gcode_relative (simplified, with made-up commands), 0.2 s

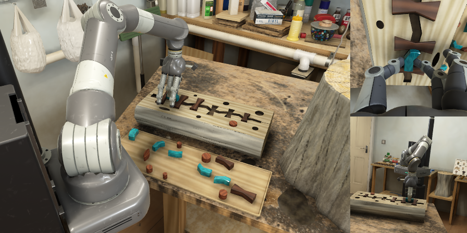R 549 457 146, -6 -3 -100, -79 -60 7, 20, tips 0 -22 176, 30 94 176, 0 21 178, -30 94 177. Base. Camera -34 -510 794, 43 70 -57, 85 -52 0

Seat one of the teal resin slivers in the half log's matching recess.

G91 G1 X-0.5 Y0.9 Z-6.8 A0.3 B0.3 C0.0 S5.9
